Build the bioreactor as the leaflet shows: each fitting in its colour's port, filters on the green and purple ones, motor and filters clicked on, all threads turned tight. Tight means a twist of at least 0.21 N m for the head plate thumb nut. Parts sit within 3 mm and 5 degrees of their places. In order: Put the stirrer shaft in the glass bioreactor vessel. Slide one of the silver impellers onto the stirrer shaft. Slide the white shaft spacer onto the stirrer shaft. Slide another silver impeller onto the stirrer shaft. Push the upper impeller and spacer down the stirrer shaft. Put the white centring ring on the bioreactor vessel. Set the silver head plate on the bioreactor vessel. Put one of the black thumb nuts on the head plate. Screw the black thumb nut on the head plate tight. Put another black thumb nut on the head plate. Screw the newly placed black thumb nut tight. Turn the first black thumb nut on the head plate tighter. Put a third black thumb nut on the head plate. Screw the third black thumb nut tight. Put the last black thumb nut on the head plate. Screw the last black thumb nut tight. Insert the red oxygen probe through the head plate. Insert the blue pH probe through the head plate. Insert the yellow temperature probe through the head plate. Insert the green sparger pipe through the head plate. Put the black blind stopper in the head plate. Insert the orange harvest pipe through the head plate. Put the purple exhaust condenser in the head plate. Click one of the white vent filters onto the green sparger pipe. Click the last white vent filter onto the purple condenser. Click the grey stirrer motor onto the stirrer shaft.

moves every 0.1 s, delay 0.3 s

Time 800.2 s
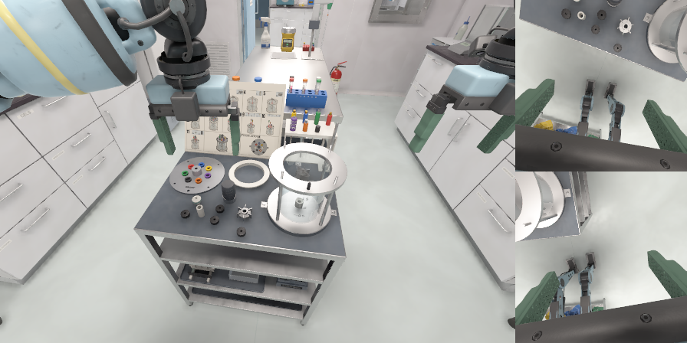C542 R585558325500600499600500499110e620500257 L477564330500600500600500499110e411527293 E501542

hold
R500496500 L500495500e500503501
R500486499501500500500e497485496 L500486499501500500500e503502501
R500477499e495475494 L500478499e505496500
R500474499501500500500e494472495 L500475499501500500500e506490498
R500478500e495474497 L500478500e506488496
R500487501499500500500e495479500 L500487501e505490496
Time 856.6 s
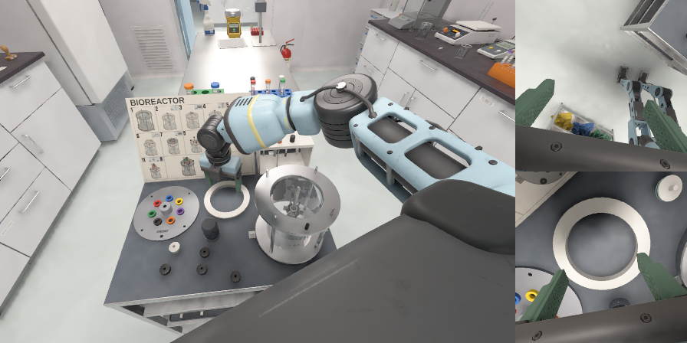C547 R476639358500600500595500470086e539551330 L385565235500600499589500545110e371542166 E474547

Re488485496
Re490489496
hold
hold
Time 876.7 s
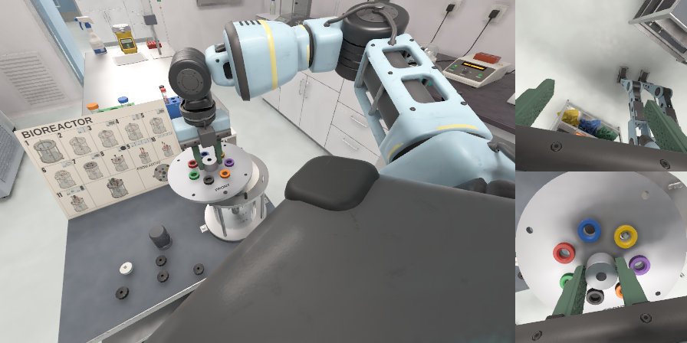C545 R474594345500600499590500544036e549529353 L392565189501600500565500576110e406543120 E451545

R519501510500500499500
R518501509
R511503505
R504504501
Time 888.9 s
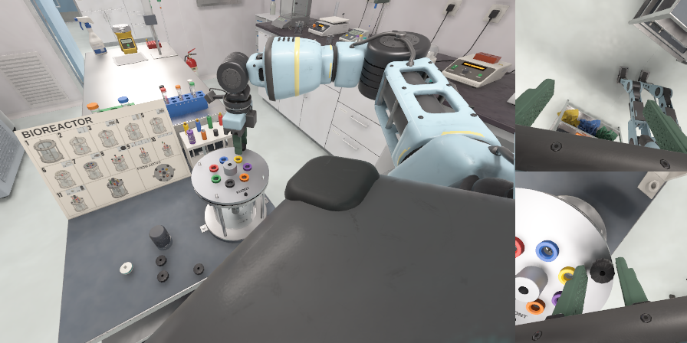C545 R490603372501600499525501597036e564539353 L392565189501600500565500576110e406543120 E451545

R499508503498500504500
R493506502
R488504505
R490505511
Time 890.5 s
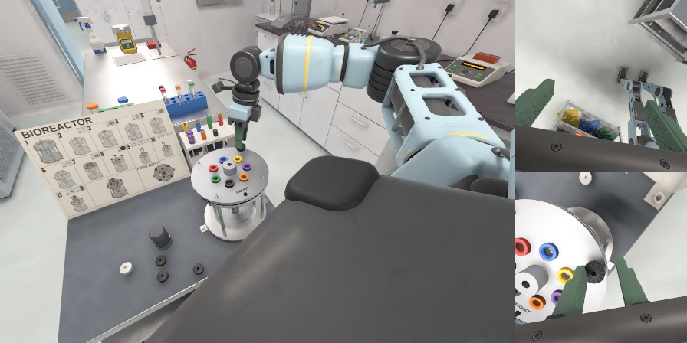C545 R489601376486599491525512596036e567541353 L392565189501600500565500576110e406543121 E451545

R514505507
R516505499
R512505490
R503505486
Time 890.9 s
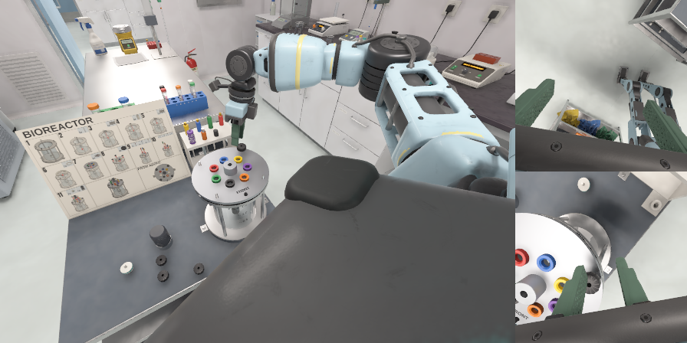C545 R488601380486599490525513596037e566541353 L392566189501600500565500576110e406543121 E451545

R494505487
R488505494
R486505502
R490505510
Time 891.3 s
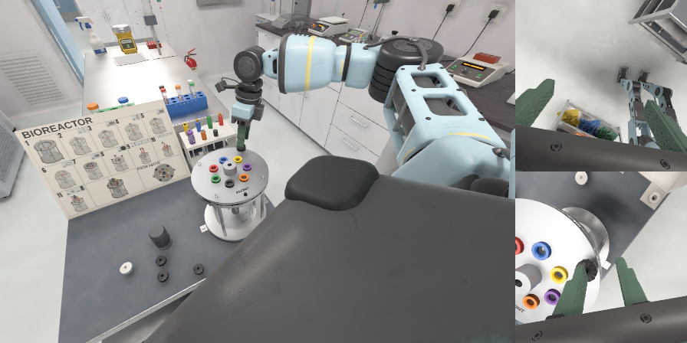C545 R491602377486599491525512596036e569541353 L392565189501600500565500576110e406543120 E451545

R497505515
R507505512
R514505507
R515505498
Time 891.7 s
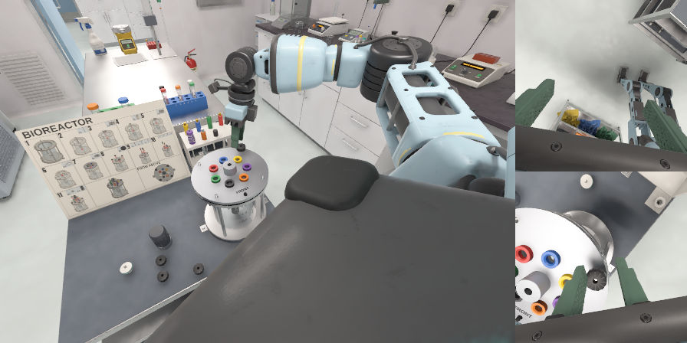C545 R487602377487599490525513596037e564541354 L392565189501600500565500576110e406543121 E451545

R512505490
R503505486e504497499
R494505487
R488505493
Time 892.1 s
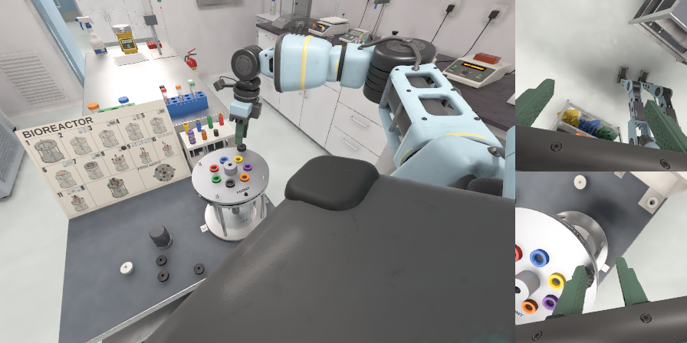C545 R491602379485599491525513596036e569542353 L392565189501600500565500576110e406543120 E451545

R486505502
R490505510
R498505514
R507505512
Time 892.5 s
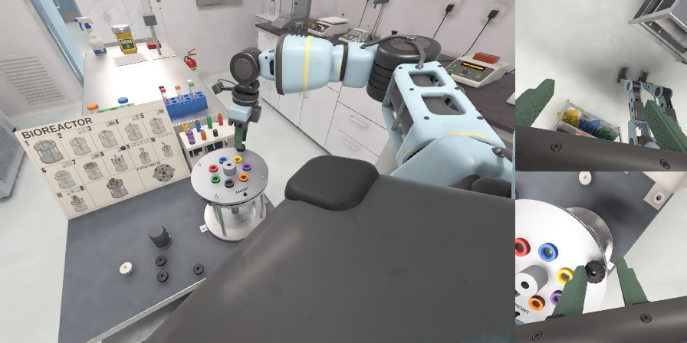C545 R489602376486599491525512596036e567540353 L392565189501600500565500576110e406543121 E451545

R514505507
R515505499
R512505490
R503505486
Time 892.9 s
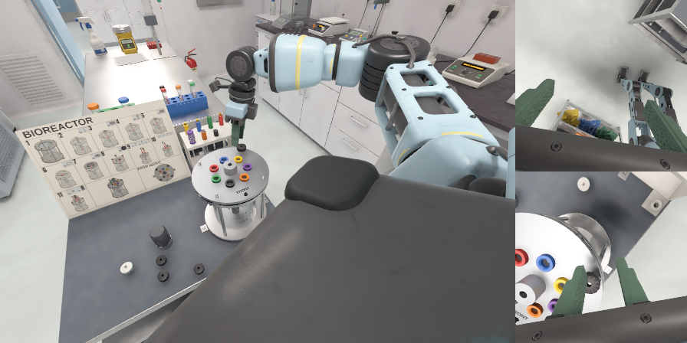C545 R488602380486599490524513596037e565541354 L392565189501600500565500576110e406543121 E451545

R494505487
R488505494
R486505502
R490505510
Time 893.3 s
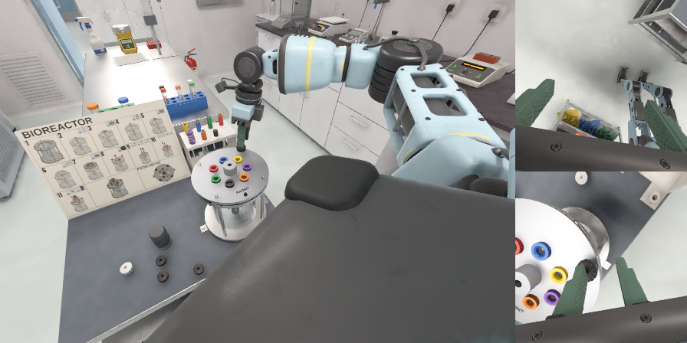C545 R491602377486599491525512596036e569541353 L392565189501600500565500576110e406543120 E451545

R498505515
R507505512
R514504507
R515504498
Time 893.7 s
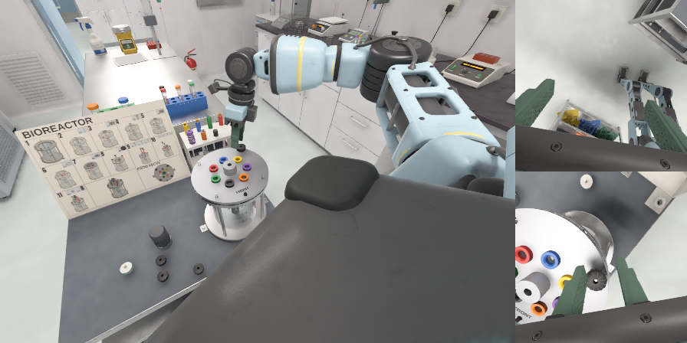C545 R487602377487599490525513596037e564541354 L392565189501600500565500576110e406543121 E451545

R512505490e513498497
R503505486
R494505487
R488505493
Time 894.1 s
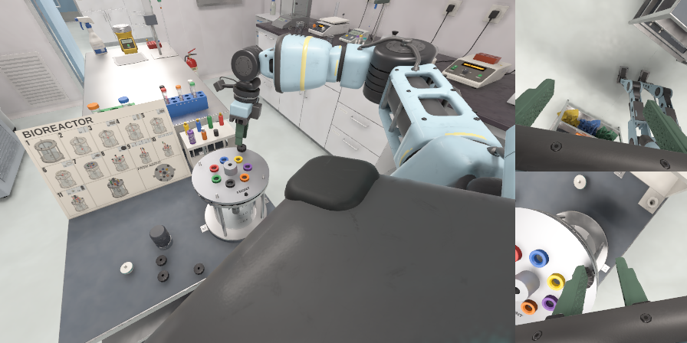C545 R490602380486599491525513596036e568542353 L392565189501600500565500576110e406543120 E451545

R485505501
R489505503
hold
hold
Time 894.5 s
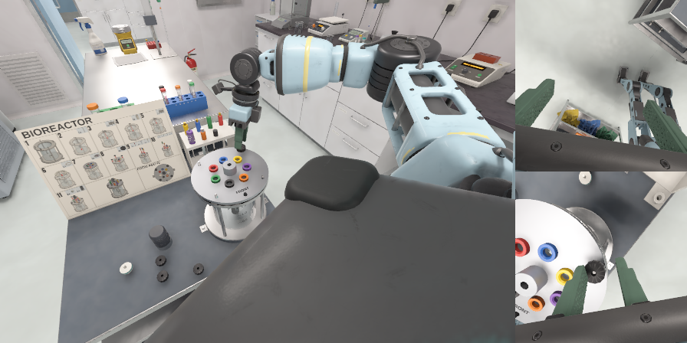C545 R488602376486599491525512596036e565540353 L392565189501600500565500576110e406543121 E451545

hold
R499496500
R497488498
R489476489501503499500
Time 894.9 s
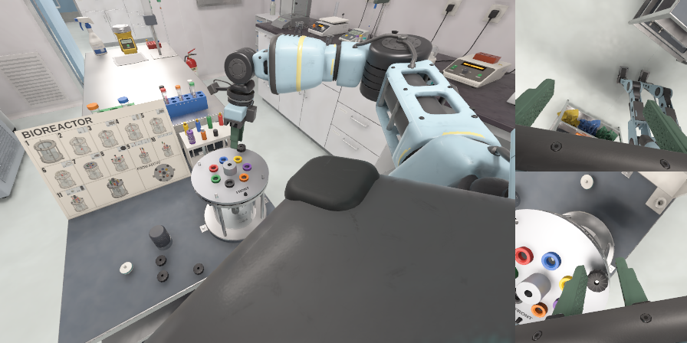C545 R487602376487599490525513596036e564540353 L392565189501600500565500576110e406543120 E451545

R481472476501506498503
R471480464502508498500e479486501
R465492457501509497500e471487501
R462502454501510497500e466488500
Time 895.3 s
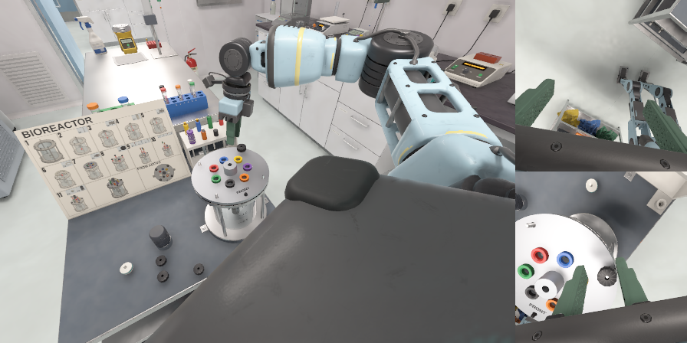C545 R482593371488599492529511595039e562537353 L392565189500600500565500576110e406543120 E451545

R462509453501511497500e461491499
R464515454501511497500e457494497
R465520455500510497500e454498495
R465522457500509498500
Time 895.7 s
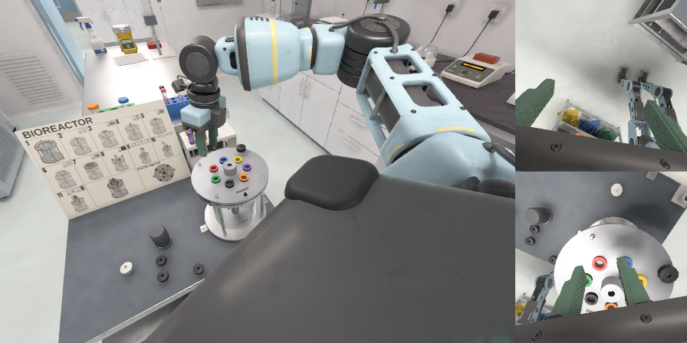C545 R468593354491600496541507591039e552534354 L392566189500600500565500576110e406543120 E451545

R467528458500509497500
R468530460501509498500
R470536462501509498500
R472542465500508498500e456518483
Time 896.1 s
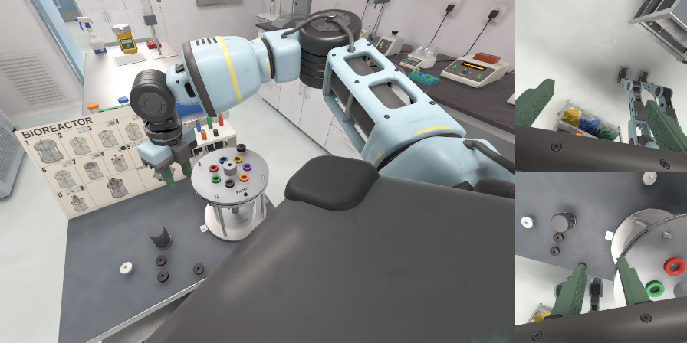C545 R451603333496600498556503583039e526533350 L392565189501600500565500576110e406543120 E451545

R475545469500507499500e461521482
R480550473500506499500e466527482
R484552479500505499500e472531483
R489549487e480530486
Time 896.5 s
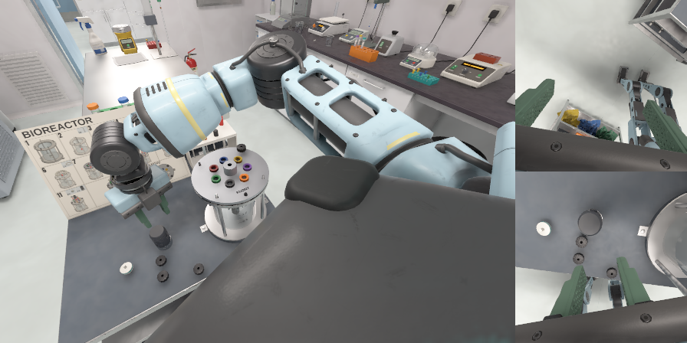C545 R439621317500600500566500575039e507541343 L392565189501600500565500576110e406543120 E451545

R494543492500501500500e487526489
R497531496e494519493
R500520499e497512496
R500508500
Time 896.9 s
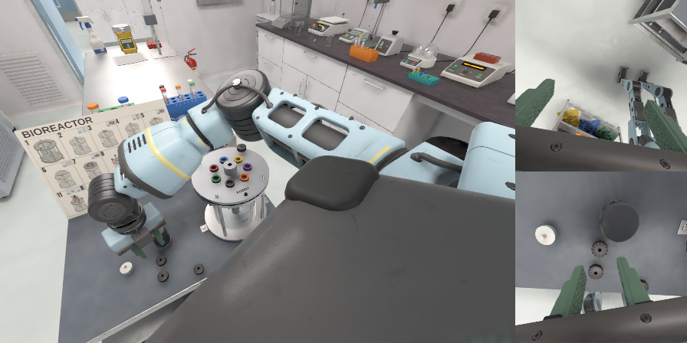C545 R434639311501600500570499572039e498551337 L392565189501600500565500576110e406543120 E451545

hold
hold
R501506501
R501511502
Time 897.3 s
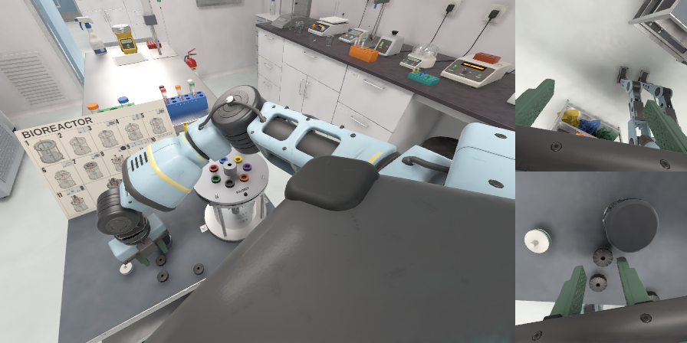C545 R433647311501600500570499571039e496557335 L392565189501600500565500576110e406543120 E451545

R501517501
R501520501
R501518500
R500511500
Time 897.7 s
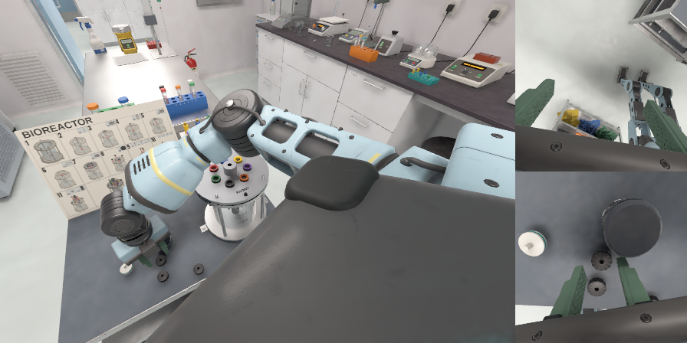C545 R434650311501600500570499571039e496558335 L392565189501600500565500576110e406543120 E451545

R500506500
R500503500
hold
hold
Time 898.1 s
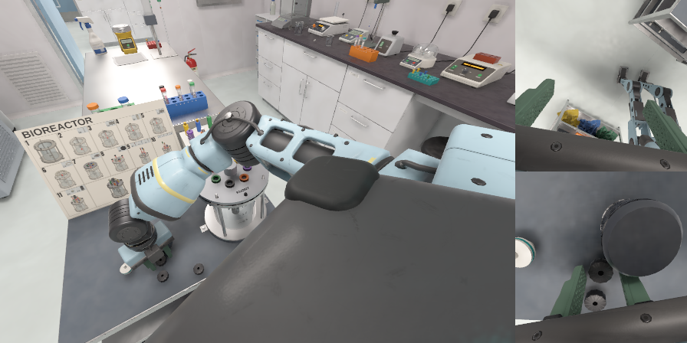C545 R434657311501600500570499571039e496563333 L392565189501600500565500576110e406543120 E451545

R500500500500500501474
hold
hold
hold
hold
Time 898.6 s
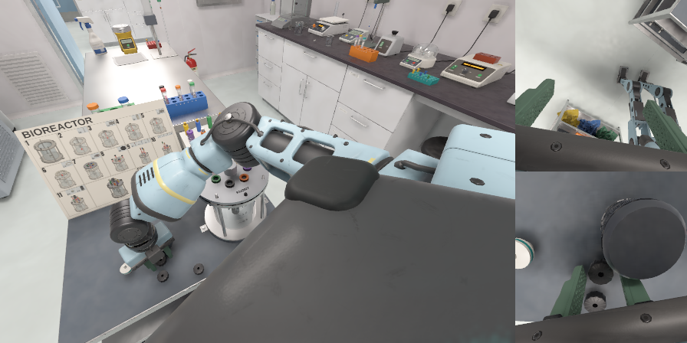C545 R434657311501600500570499571034e496564333 L392565189501600500565500576110e406543120 E451545

hold
R500492500
R501482500
R503468502500498500500e505477508
R508458504500495499500e510469512
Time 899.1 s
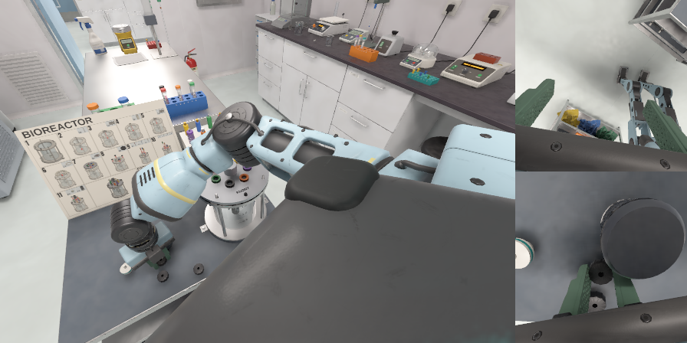C545 R434656311500600500570500572026e496563334 L392565189501600500565500576110e406543120 E451545

R514450507500491499500e517466516
R521449509499488499500e525467519
R525450512499484500500e530468519
R530452513500481500500e535470518
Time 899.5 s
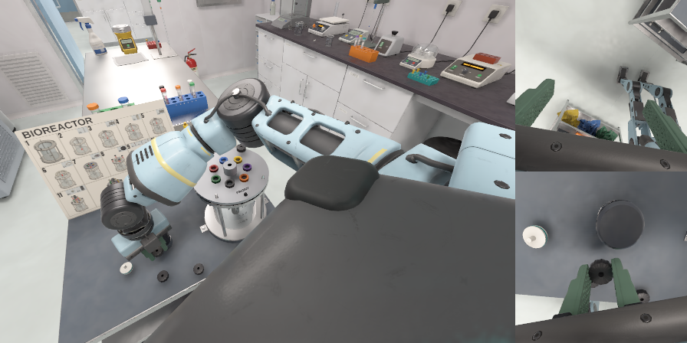C545 R436642312501600500566499575026e499554337 L392565189501600500565500576110e406543120 E451545

R534455515500479499500e538474516
R536457517500477499500e543477515
R539461518500476499500e546480513
R540465518500475499500
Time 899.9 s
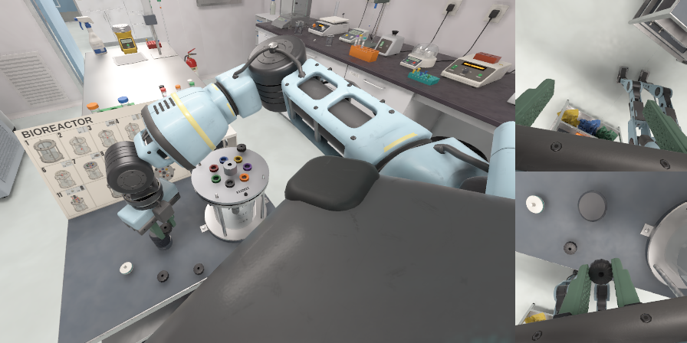C545 R450617318500600500541500591026e516537347 L392565189501600500565500576110e406543120 E451545

R537471517500476500500
R533479515500479500500
R524489511500485499500
R514497507500491499500
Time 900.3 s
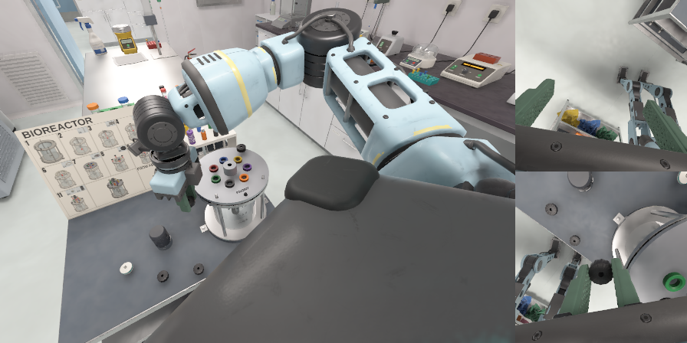C545 R467602325500600499506501600026e537531352 L392565189501600500565500576110e406543120 E451545

R506500503
R501500501500499500500
R500500500
hold
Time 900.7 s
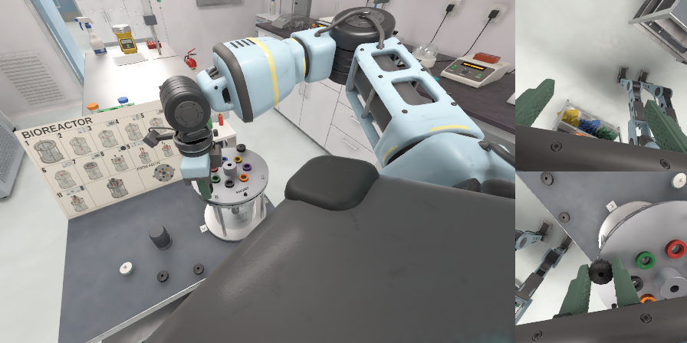C545 R474599329501600499490501600026e545531353 L392565189501600500565500576110e406543120 E451545

hold
R503501501
R506503501
R509504501
R509505501
R506507501
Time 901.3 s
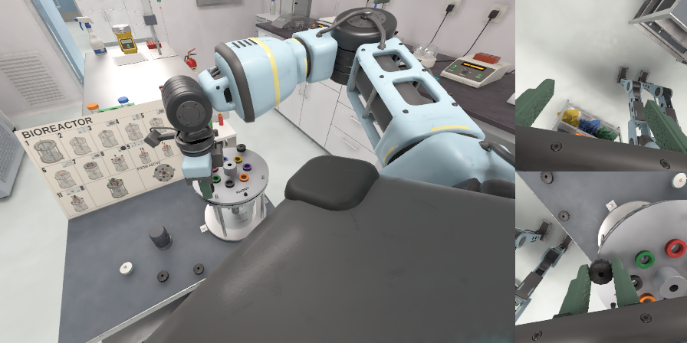C545 R475600329501600499490501599026e546531353 L392565189501600500565500576110e406543120 E451545

R502508500
R500508500
R500506500
R500504500
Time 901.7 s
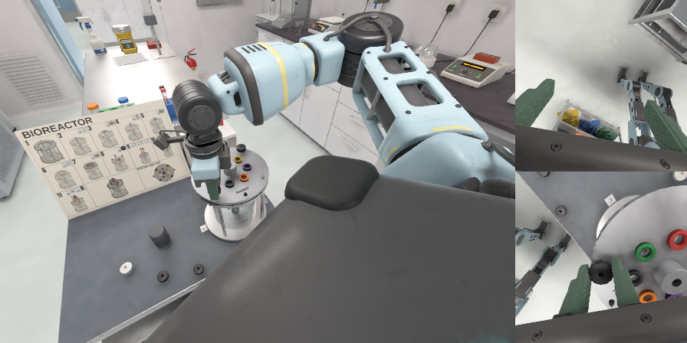C545 R478602329500600499490501599026e549533354 L392565189501600500565500576110e406543120 E451545

R500503501501501500500e500497500
R500501501500508500500e499495499
R500501501500518500500
R500501501500534500500
